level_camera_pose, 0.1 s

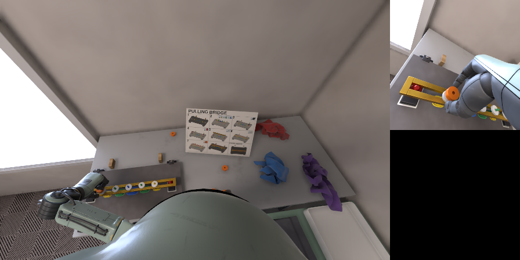R -474 812 250, 1 100 0, 13 0 99, 23, tips 19 27 149, 20 85 150, 8 53 85, -14 48 79. Base. Head 10 53. Camera 948, 0 80 61, 100 0 0
R381703312501600500513500599023t500500500i500500500m500500500r500500500 B500500500 E500500

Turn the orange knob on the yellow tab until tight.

R382703313500600500481500598023i500499500m500500502 E499500
